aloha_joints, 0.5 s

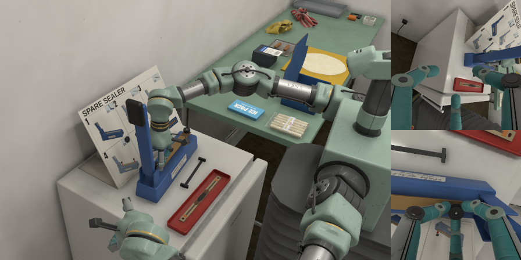R joints 100 -7 -117 48 -87 87 134, 596 66 99, -1 7 -100, 34 94 6, 21, tips 0 -18 146, 17 9 146, -17 9 147. L joints 33 91 -27 106 -77 62 -51, 472 408 222, 53 -54 -65, 50 -42 76, 63, tips 0 40 146, 34 -20 147, -34 -20 147. Torso joints 370. Base. Camera 102 903 968, 32 -74 -59, -90 -44 6
[0.578, 1.585, -0.479, 1.858, -1.337, 1.080, -0.889, 0.45, 0.000, 0.040, 0.146, 0.034, -0.020, 0.147, -0.034, -0.020, 0.147, 1.737, -0.123, -2.033, 0.845, -1.514, 1.526, 2.331, 0.15, 0.000, -0.018, 0.146, 0.017, 0.009, 0.146, -0.017, 0.009, 0.147, 0.370, 0.000, 0.000, 0.000]

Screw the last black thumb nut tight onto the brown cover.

[0.577, 1.586, -0.479, 1.860, -1.337, 1.077, -0.888, 0.45, 0.000, 0.040, 0.146, 0.034, -0.020, 0.147, -0.034, -0.020, 0.147, 1.726, -0.012, -1.946, 0.967, -1.487, 1.414, 2.190, 0.20, 0.000, -0.023, 0.146, 0.020, 0.012, 0.147, -0.020, 0.011, 0.147, 0.370, 0.000, 0.000, 0.000]
